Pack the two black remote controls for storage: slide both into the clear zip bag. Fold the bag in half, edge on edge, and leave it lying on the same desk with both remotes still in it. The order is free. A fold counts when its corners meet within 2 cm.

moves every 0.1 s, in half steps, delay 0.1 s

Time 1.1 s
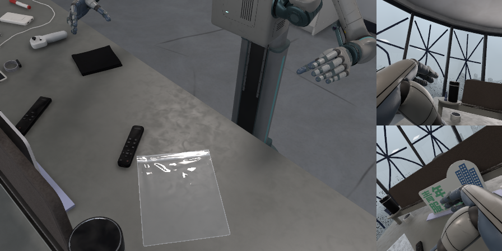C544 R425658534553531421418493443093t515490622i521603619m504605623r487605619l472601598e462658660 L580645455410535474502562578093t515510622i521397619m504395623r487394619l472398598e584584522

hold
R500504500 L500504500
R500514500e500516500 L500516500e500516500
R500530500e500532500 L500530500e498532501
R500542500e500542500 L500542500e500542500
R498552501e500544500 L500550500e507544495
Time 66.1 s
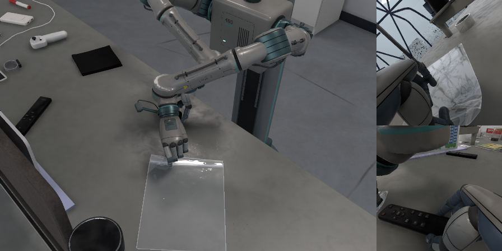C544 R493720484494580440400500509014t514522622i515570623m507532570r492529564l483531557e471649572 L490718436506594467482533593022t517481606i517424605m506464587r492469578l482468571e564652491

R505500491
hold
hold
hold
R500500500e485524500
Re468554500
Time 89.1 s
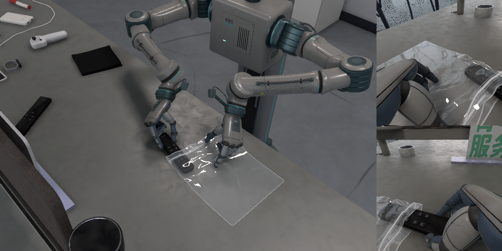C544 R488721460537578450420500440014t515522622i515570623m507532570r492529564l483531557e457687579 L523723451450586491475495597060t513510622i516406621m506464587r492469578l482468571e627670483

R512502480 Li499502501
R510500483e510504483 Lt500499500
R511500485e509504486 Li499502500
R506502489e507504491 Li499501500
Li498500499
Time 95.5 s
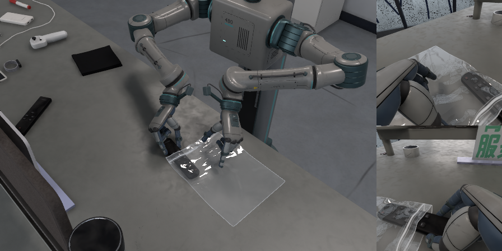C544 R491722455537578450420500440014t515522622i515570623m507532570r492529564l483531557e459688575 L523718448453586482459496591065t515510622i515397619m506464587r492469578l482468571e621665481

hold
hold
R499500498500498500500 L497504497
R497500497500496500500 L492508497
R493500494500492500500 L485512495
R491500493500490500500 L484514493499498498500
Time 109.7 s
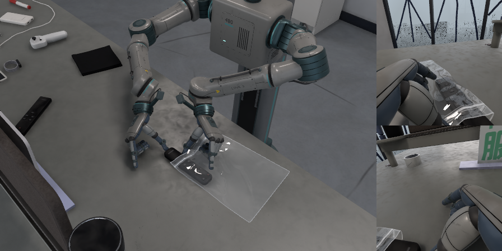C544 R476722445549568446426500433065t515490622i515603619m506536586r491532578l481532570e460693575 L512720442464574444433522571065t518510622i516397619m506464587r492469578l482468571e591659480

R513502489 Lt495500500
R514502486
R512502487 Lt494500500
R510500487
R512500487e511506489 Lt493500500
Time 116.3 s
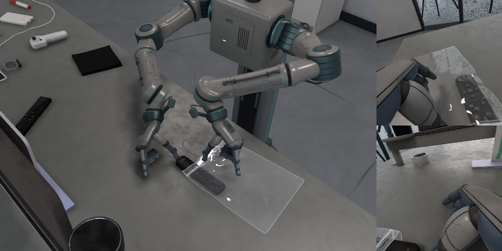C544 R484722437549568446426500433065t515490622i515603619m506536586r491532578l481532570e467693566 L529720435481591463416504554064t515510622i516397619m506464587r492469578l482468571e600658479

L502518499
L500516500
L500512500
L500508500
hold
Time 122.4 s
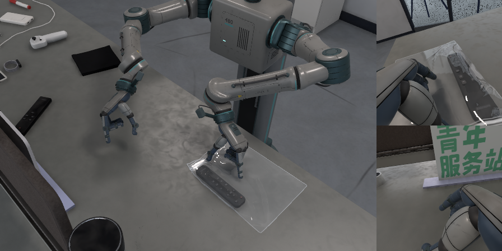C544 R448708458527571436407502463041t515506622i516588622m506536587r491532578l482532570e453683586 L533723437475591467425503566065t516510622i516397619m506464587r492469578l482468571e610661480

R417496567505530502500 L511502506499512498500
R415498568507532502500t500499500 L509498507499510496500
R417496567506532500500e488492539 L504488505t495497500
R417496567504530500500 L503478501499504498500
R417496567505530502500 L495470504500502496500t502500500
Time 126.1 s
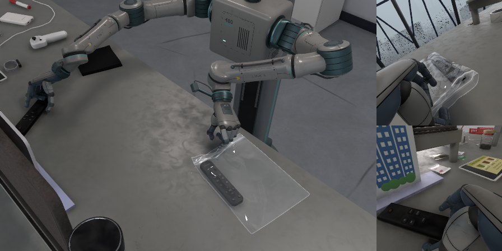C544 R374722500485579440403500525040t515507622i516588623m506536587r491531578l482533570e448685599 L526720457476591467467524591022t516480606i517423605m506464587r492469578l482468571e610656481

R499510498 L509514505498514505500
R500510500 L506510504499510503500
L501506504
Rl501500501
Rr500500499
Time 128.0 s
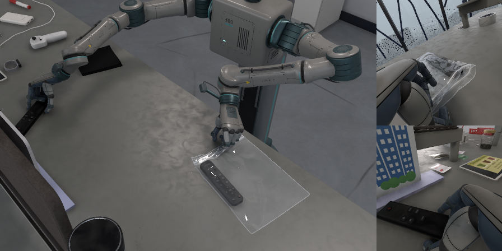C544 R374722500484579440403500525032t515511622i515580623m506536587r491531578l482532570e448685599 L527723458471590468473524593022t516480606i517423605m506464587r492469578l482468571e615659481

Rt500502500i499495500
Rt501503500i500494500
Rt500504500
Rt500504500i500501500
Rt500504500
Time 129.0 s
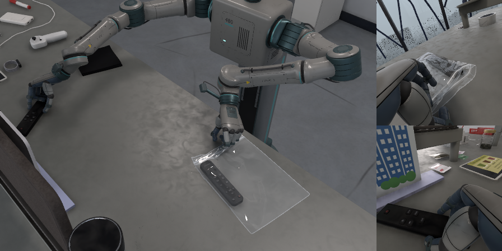C544 R374722500484579440403500525024t515518622i515576623m506536587r491531578l482532570e448685599 L527723458471590468473524593022t516480606i517423605m506464587r492469578l482468571e615659481

Rt503534488i504465490m500498496r500499496l502499496
Rm500498496r500499496l502499496
Rt504537486i507464489m500498496r500499496l502500496
Rm500498496r500499496l501499496
Rm500499496r500499496l501499496
Ri506464488m500499496r500499496l501500496
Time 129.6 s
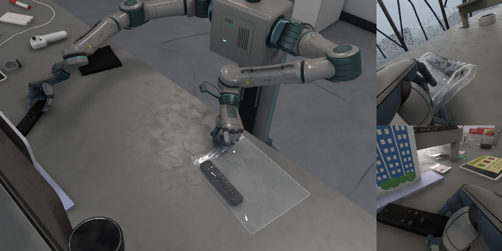C544 R374722500484579440403500525018t515519622i514573623m506532579r492529571l483530562e448685599 L527723458471590468473524593022t516480606i517423605m506464587r492469578l482468571e615659481

Rm500499496r500499496l501500497
Rm500499496r500499496l501500498
Rt502533488i502467490m500499496r500500496l500500498
Rt502536486i502464488r500500496
R501500502t502534488i504467490m500500497r500500496l500501499
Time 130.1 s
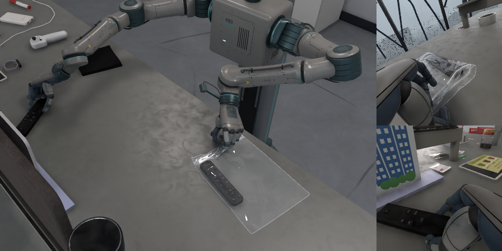C544 R374722500484579440403500525018t515519622i514573623m507531573r492529566l483530557e448685599 L527723458471590468473524593022t516480606i517423605m506464587r492469578l482468571e615659481

R500496504t502531489i505471492l500501499
R502488510498500501500t501522494i503480496m500501498r500500496
R504480516496500501500t501518495i501483497m500501498r500500497
R511474522496498500500t502518496 L500500500500498500500
R520470524494496500500i502482497l501500501 L497502497501496497500
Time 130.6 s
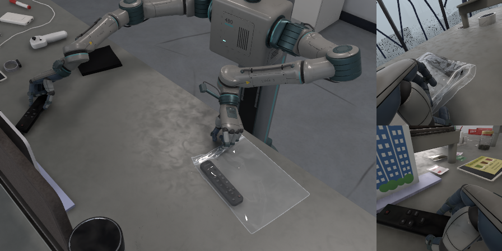C544 R375719504484577439403500525019t515520622i515574623m507532570r492528563l483531556e447684605 L527723458471590468473524593022t516480606i517423605m506464587r492469578l482468571e615659481

R538472519494494500500t502521494i503478496r500501499 L495504493504494494500
R557478514496490500500t503525493i504475495 L494504491505490491500
R579484505498484501500t503529491i504471493 L493504488506486489500
R594490497498480501500t503532489i504468491 L492506484508486488500
R602492492500478500500t504535487i504464489 L492506484508486488500
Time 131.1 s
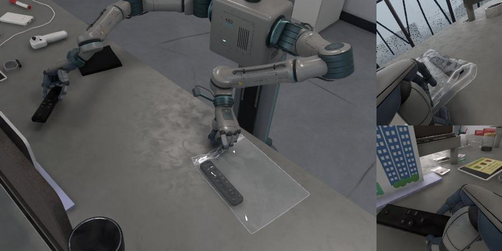C544 R392713506491575434401500514018t515520622i515573623m507532570r492529564l483531556e446682618 L525724455481594470466522591022t516480606i517423605m506464587r492469578l482468571e607656480

R608494491499476498500t504536486i505463488e503502533 L494506485507488491500
R608496491499476498500t505536486e503504529 L499504487506492493500
R608496491502478499500e503504523 L504502488503494497500
R608494490502478499500 L507502486
R607496488500478500500 L510502487499500498500
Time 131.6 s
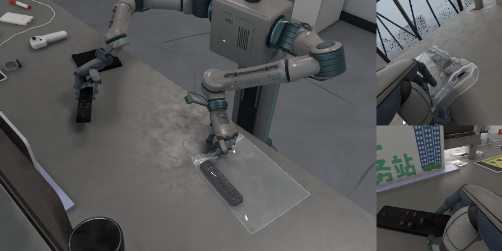C544 R422712504504575434400500494017t513520622i518574623m507532570r492529564l483531556e447682625 L525725451488596473460520589022t516481606i517423605m506464587r492469578l482468571e603656480

R604498485499478498500 L512500487
R601502484499478498500t508536486 L509500486500500500500
R601504479500478500500 L510502487
R598506476500478500500 L511500489498502501500
R596508475502480499500e498508468 L510498492496504501500
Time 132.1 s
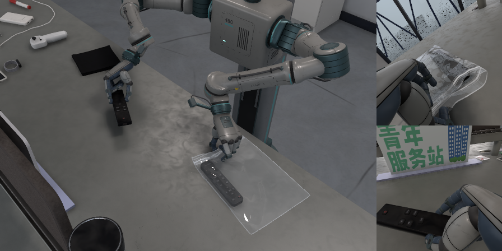C544 R450713499517575436403500474018t516520622i518573623m507532570r492529564l483531556e447681622 L528725448489596473461521590022t516481606i517423605m506464587r492469578l482468571e606657480

R593506474502480499500 L508498493495504504500
R596508475499480498500 L509496494495506504500
R596506475499480498500 L509494496493508505500
R596508475500480500500 L509492501491510506500
R593506474500480500500e503508449 L509494501491510506500e517504504
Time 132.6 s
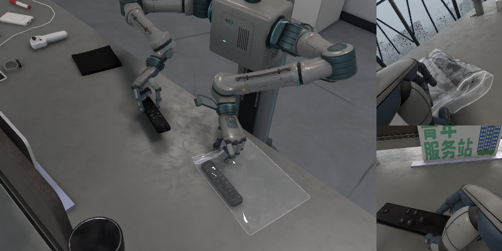C544 R477715493529575441410501457018t517520622i518573623m507532570r492529564l483531556e447682610 L530724447483593469466524591022t516481606i517423605m506464587r492469578l482468571e613658481

R584506478500482500500 L506494500493510505500e533512502
R571506483499484498500 L504492500494512507500
R553504488499488498500 L505494502494512507500
R533502491500494500500 L503494503494510507500
R516500496 L503494503494508507500
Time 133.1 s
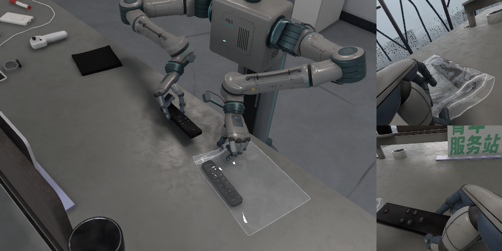C544 R494716489536575445416501446018t517520622i518573623m507532570r492529564l483531556e448684600 L531722447474590466474528592022t516481606i517423605m506464587r492469578l482468571e621661482

L503496503495508504500
L503498501497506503500
hold
hold
hold
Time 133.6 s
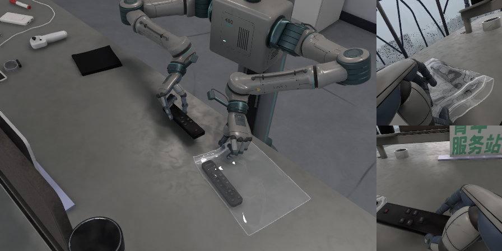C544 R495716488536575445416501446018t517520622i518573623m507532570r492529564l483531556e448683600 L532721447471589464477529593022t516481606i517423605m506464587r492469578l482468571e624663483

hold
hold
L501500502
hold
hold
R500500500
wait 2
R504502499
R507502497503500501500
R512504493506502504500
R515506490507504506500
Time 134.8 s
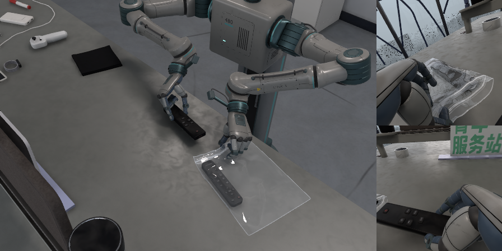C544 R496716488536576446416501446018t517520622i518573623m507532570r492529564l483531556e448683599 L532721447471589464477529593022t516481606i517423605m506464587r492469578l482468571e624663483

R521508487507504506500
R522506485508504503500
R521504483508502503500
R519504482506502504500
R515502483
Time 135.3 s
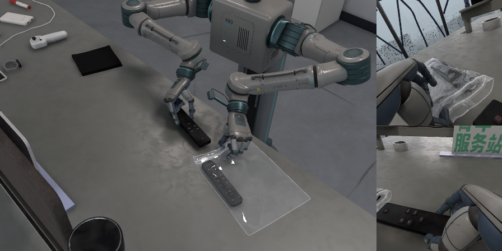C544 R501719484530581450414501449018t517520622i518573623m507532570r492529564l483531556e452679587 L532721447471589464477529593022t516481606i517423605m506464587r492469578l482468571e624663483

R512500487501500502500
R507500491501500502500t506536486
R505500496e506504489
Re501508497
R500500500
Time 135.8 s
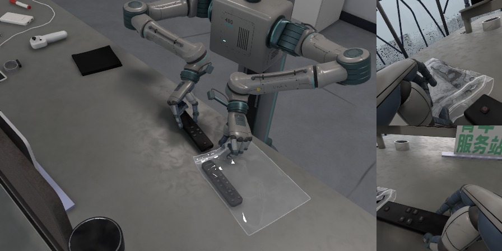C544 R503719481529582451414500449018t520520622i517573623m507532570r492529564l483531556e454680584 L532721447471589464477529593022t516481606i517423605m506464587r492469578l482468571e624663483

hold
hold
R501498497t501536486
R505498496 L500498500
R508498493
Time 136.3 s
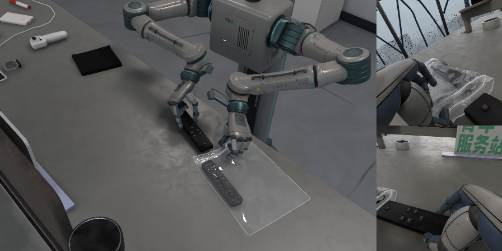C544 R503719481529582451414500449018t519520622i517573623m507532570r492529564l483531556e454680584 L532721447471589464477529593022t516481606i517423605m506464587r492469578l482468571e624662483

R512500491
R513502489
R515502488
R515502488
R513504489
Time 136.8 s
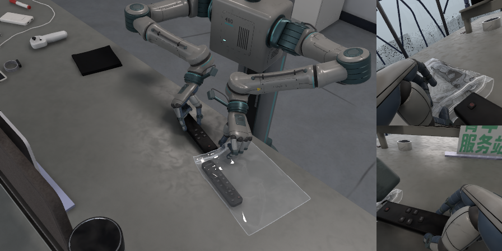C544 R507719478529582451414500449018t519520622i517573623m507532570r492529564l483531556e456679579 L532721447471589464477529593022t516481606i517423605m506464587r492469578l482468571e624662483

R514506486
R513504484
R514502481
R513502480
R515500477
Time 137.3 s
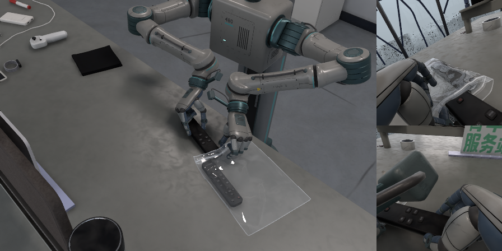C544 R511720473529582451414500449018t519520622i517573623m507532570r492529564l483531556e459679574 L532721447471589464477529593022t516481606i517423605m506464587r492469578l482468571e624662483

R515500477
R513500480
R510500483
R506500489
R505498491
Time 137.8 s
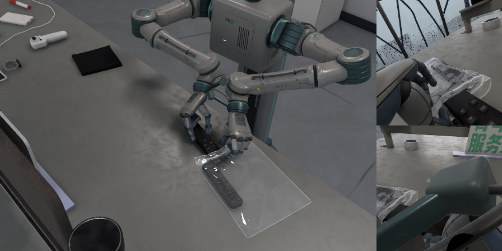C544 R514721468529582451414500449018t518520622i517573623m507532570r492529564l483531556e463679570 L532721447471589464477529593022t516480606i517423605m506464587r492469578l482468571e624662483

hold
hold
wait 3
R499500503 Lt501501500
Rt501536486
hold
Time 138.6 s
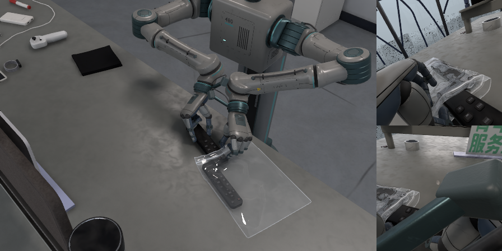C544 R514720468529582451414500449018t518520622i517573623m507532570r492529564l483531556e463679569 L532721447471589464477529593022t516481606i517423605m506464587r492469578l482468571e624662483

hold
R500500500502500499500 L502498499503502501500t499507503i498495504
L503496501506502504500t499515513i498488514
L503496503511500506500t496532515i499475513
L503494503517500506500t498531510
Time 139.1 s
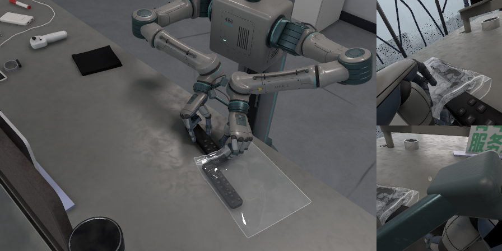C544 R514721468529582451414501449018t517520622i517573623m507532570r492529564l483531556e463679569 L532721447469589467477527593031t516487610i515418611m506464587r492469578l482468571e626663483

L507492502521498509500t500515503
Re502508499 L513496501521496509500t500508498i501496499
L520490496518490508500t500498500
L524488495513482506500t500497500
L529490493508476503500
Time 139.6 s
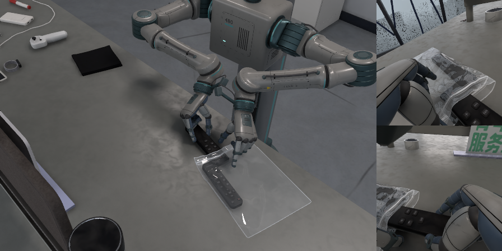C544 R514721468529582452414501449018t516520622i518573623m507532570r492529564l483531556e463680569 L536719448463591481470508595067t515513621i516397619m506464587r492469578l482468571e633667486

L535492490503470503500
Rt505536486 L537494490503468501500
L534494489502470499500
L529496491499476498500
L520500492500482500500
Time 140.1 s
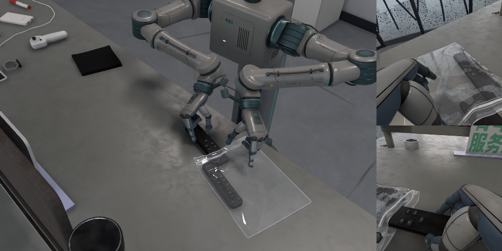C544 R514721468529582452414501449018t516520622i517573623m507532570r492529564l483531556e463680569 L545717445467591475446504584065t515510622i516397619m506464587r492469578l482468571e633665487

L513506495500488500500
L506510498
L502512499500498500500
L500512500500498500500
L500514500
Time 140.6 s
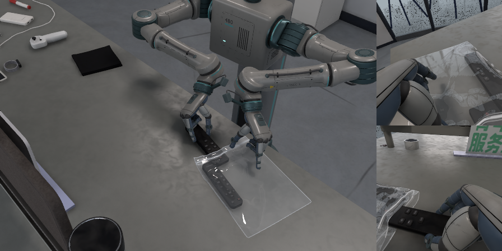C544 R514721468529582452414501449018t517520622i517573623m507532570r492529564l483531556e463680569 L547719444469591472439504579065t515510622i516397619m506464587r492469578l482468571e632665486

L500514500
L500512500
L500512500
L500512500
L500510500
